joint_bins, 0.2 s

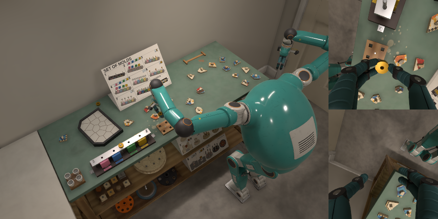R joints -38 91 87 134 -69 99 100, 287 -390 108, 0 0 -100, -51 86 0, 67, tips 0 -43 145, 12 42 147, -12 42 147. L joints 103 118 -68 102 -71 93 27, 408 508 120, 1 -1 -100, 96 27 0, 19, tips 0 18 145, 12 -18 146, -12 -18 146. Torso joints 351. Base. Camera -499 972 1354, 57 -31 -76, -55 -83 -7

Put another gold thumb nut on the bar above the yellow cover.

128 128 128 128 128 128 128 138 128 128 128 128 128 128 128 128 128 121 138 124 103 130 128 92 8 128 128 128 128 128 128 128 128 128 128 128 128 128
